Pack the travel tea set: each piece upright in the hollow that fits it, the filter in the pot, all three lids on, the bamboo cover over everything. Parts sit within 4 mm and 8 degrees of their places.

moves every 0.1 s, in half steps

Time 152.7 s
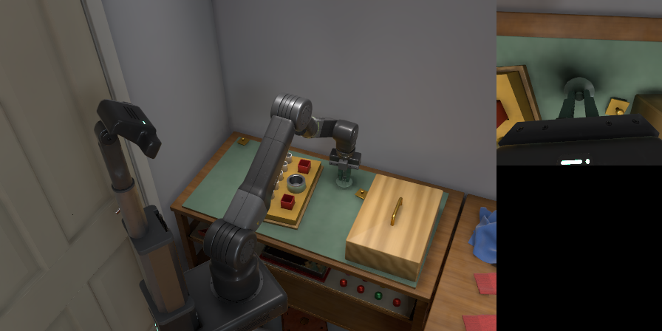C541 R560851619500600500593500462016e509731571

R499458497
R491432495
R476412494
R454414489
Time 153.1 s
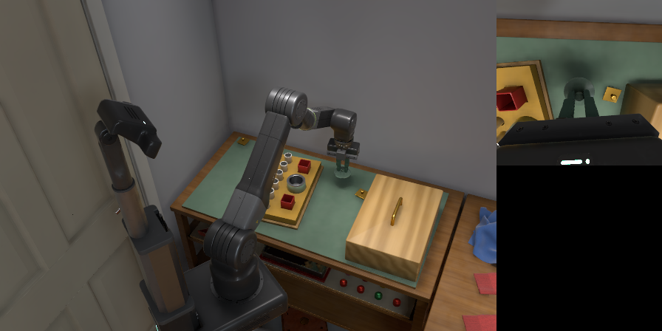C541 R558838618500600500593500462016e505722567

R430432482
R412456477
R402476474
R398488474
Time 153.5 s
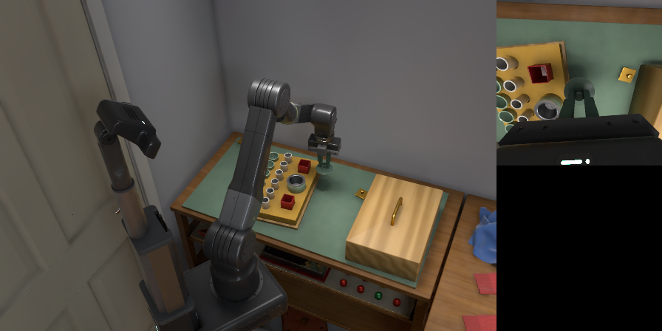C541 R537828614500600500593500462016e493709561

R398496474
R404500475
R417502478
R437502482
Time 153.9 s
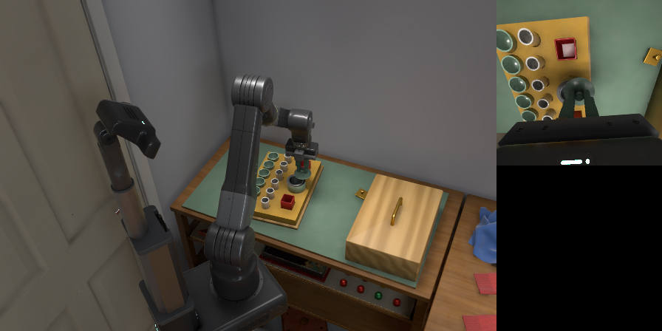C541 R518828610500600500593500462016e482702558

R459502487
R477502492
R488502496
R493500496
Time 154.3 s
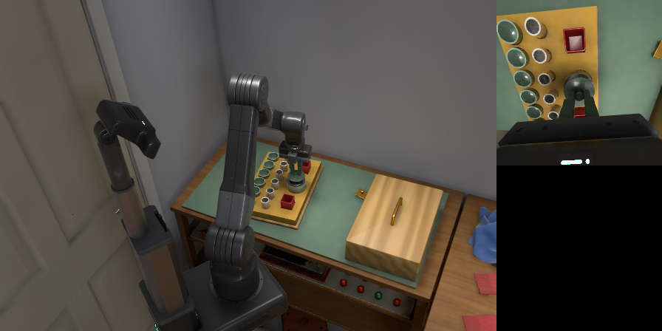C541 R513829609500600500593500462016e479701557

hold
hold
hold
R499510497
R499520497
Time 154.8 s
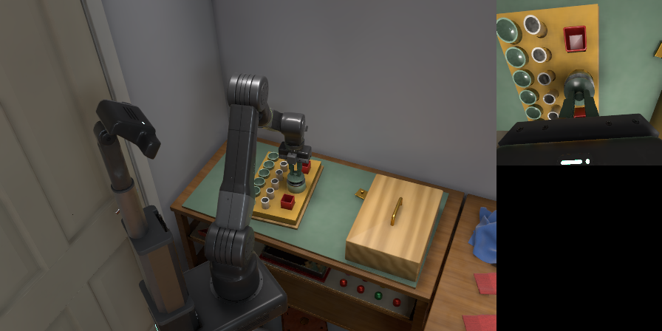C541 R513831608500600500593500462016e479701558

R500520500
R500516500
R499510497
R499506497
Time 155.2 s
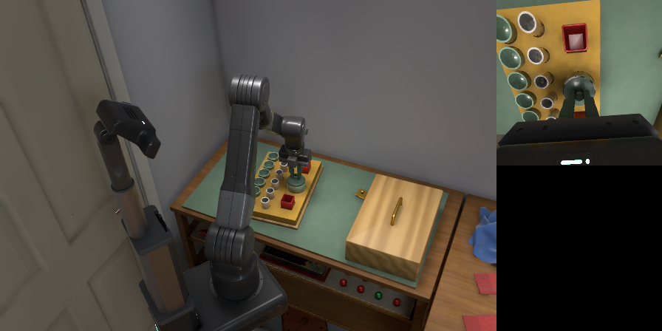C541 R513834609500600500593500462016e480703560

R499502497
hold
hold
R499500497500502500518
hold
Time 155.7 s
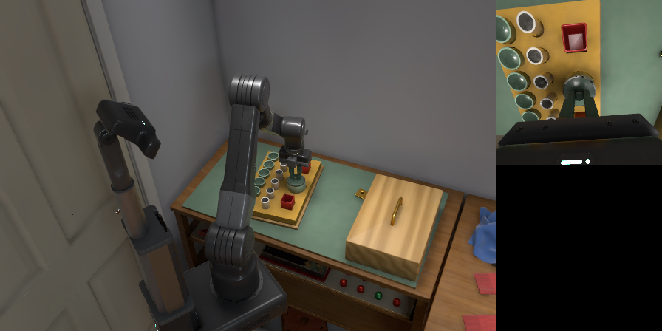C541 R513834609500600500592500462016e480703561

hold
hold
hold
hold
R498484499
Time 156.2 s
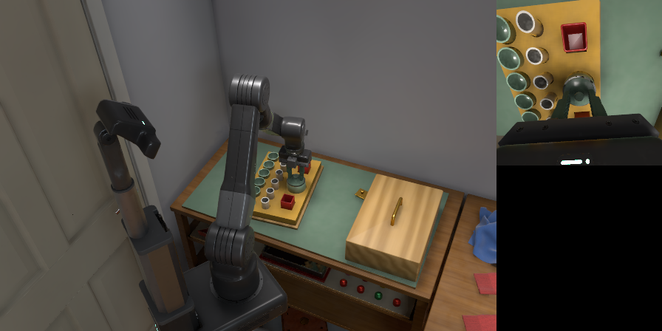C541 R513834609500600500592500461034e480704561

R496458503
R489442517501500498500
R474442540503500499500
R458456566505500498500
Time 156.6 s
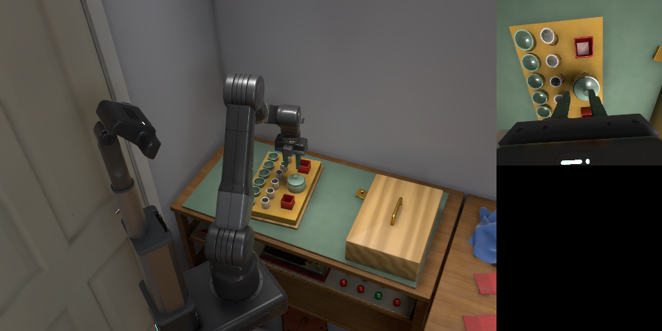C541 R509823615500600501592500462034e476700557

R447476581
R443490588504500497500
R444496590505500498500
R442498589507498499500
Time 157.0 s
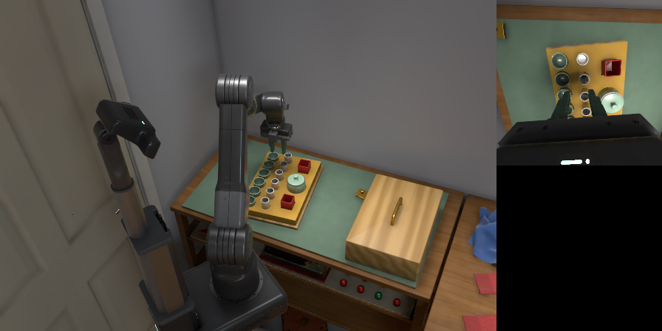C541 R497821635502600504592500462034e470704564

R442498589508498498500
R442498589506500497500
R442498589505500498500
R444498590507500499500
